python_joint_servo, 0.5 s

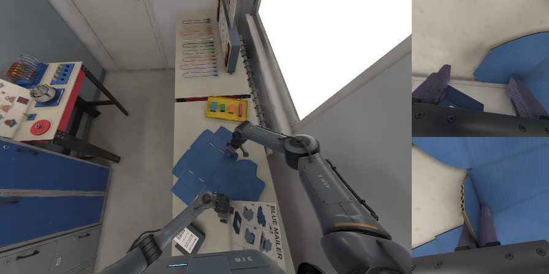R joints 61 19 -113 50 -50 14 83, 462 -180 18, -19 19 -96, -66 70 27, 6. L joints -3 0 -55 81 -53 -69 -5, 119 -120 29, -25 -22 -94, 92 -37 -16, 93. Torso joints 666. Base. Head -4 67. Camera 218 -4 925, 39 -3 -92, -7 -100 0
right.servo_j([1.065, 0.323, -1.980, 0.874, -0.875, 0.236, 1.450])
right.gripper.move(0.006)
left.servo_j([-0.055, 0.007, -0.953, 1.411, -0.920, -1.196, -0.086])
left.gripper.move(0.093)
torso.move(0.666)
base.move(0.000, 0.000, 0.000)
head.move(-0.072, 1.174)

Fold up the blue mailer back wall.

right.servo_j([1.060, 0.323, -1.979, 0.874, -0.871, 0.233, 1.454])
right.gripper.move(0.000)
left.servo_j([-0.048, -0.028, -1.003, 1.361, -0.836, -1.189, -0.070])
left.gripper.move(0.094)
